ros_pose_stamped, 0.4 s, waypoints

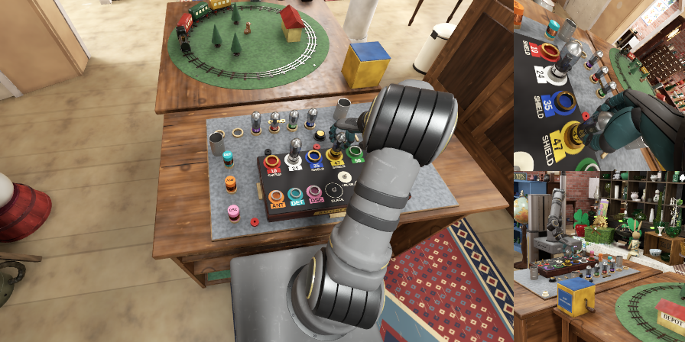R 473 -180 128, 0 -1 -100, 87 50 0, 27, tips 12 19 104, 18 59 105, 3 59 105. Base. Head -9 56. Camera 10 148 725, 55 -8 -83, -15 -99 0
pose: {position: {x: 0.4727, y: -0.1800, z: 0.1279}, orientation: {x: 0.499, y: 0.866, z: -0.004, w: 0.002}}
gripper: {position: 0.0270}
thumb: {thumb_x: 0.0123, thumb_y: 0.0192, thumb_z: 0.1045}
index: {index_x: 0.0180, index_y: 0.0585, index_z: 0.1053}
middle: {middle_x: 0.0031, middle_y: 0.0590, middle_z: 0.1053}
base: {forward: 0.0000, left: 0.0000, turn_left: 0.000}
head: {pan: -0.150, tilt: 0.980}

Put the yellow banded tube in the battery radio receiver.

pose: {position: {x: 0.4722, y: -0.1800, z: 0.1240}, orientation: {x: 0.500, y: 0.866, z: -0.004, w: 0.002}}
gripper: {position: 0.0124}
thumb: {thumb_x: 0.0131, thumb_y: 0.0222, thumb_z: 0.1040}
index: {index_x: 0.0180, index_y: 0.0564, index_z: 0.1053}
middle: {middle_x: 0.0031, middle_y: 0.0569, middle_z: 0.1048}
base: {forward: 0.0001, left: 0.0002, turn_left: 0.000}
